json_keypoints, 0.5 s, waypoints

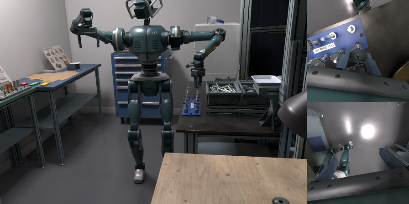R 309 -368 1227, 0 0 -100, 0 -100 0, 110. L 240 361 914, -4 -5 -100, -78 62 0, 41. Base. Camera 2158 184 1410, -95 -7 -30, -6 100 -4
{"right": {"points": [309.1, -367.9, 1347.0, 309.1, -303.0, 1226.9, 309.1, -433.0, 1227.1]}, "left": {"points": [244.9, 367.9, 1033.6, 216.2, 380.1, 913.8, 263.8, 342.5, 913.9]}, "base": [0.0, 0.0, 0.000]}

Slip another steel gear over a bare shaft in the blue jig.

{"right": {"points": [309.1, -367.9, 1346.9, 309.0, -303.0, 1226.9, 309.0, -433.0, 1227.0]}, "left": {"points": [242.6, 368.3, 1027.7, 217.7, 377.5, 908.0, 257.6, 346.0, 908.1]}, "base": [0.2, -0.2, 0.000]}
